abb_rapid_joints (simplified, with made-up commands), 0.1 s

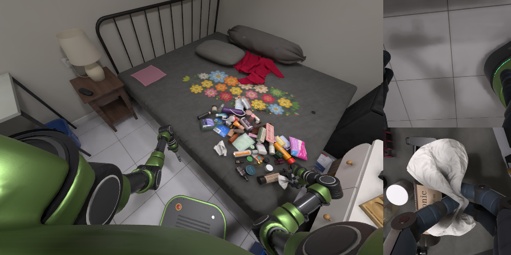R joints 48 5 93 41 -85 97, 440 -506 114, 10 -7 -99, -83 -56 -4, 0, tips 0 7 139, 12 19 145, -12 19 145. L joints 10 13 63 24 -106 36, 483 247 -7, 5 0 -100, -69 -73 -3, 126, tips 0 75 145, 12 -74 147, -12 -74 147. Torso joints 453. Base. Camera 102 17 947, 55 14 -82, 25 -97 0
T_ROB_R: MoveAbsJ [47.8,5.0,92.7,41.0,-85.3,96.7], v10, fine, tool0;
T_ROB_R: g_MoveTo 0.0;
T_ROB_R: Set_thumb [0.0,6.8,139.4];
T_ROB_R: Set_index [11.5,19.3,144.7];
T_ROB_R: Set_middle [-11.5,19.2,144.7];
T_ROB_L: MoveAbsJ [10.0,13.3,62.7,23.9,-105.9,36.3], v10, fine, tool0;
T_ROB_L: g_MoveTo 126.1;
T_ROB_L: Set_thumb [0.0,75.2,145.4];
T_ROB_L: Set_index [11.5,-74.1,146.5];
T_ROB_L: Set_middle [-11.5,-74.1,146.5];
Set_torso [452.6];
Set_base [0.0,0.0,0.0];

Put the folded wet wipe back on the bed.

T_ROB_R: MoveAbsJ [50.6,-4.1,100.2,41.7,-97.6,79.9], v400, fine, tool0;
T_ROB_R: Set_thumb [0.0,25.3,125.7];
T_ROB_R: Set_index [11.5,0.2,137.4];
T_ROB_R: Set_middle [-11.5,-2.2,135.5];
T_ROB_L: MoveAbsJ [10.0,13.4,62.6,23.9,-105.9,36.2], v10, fine, tool0;
Set_base [0.0,-0.2,0.0];
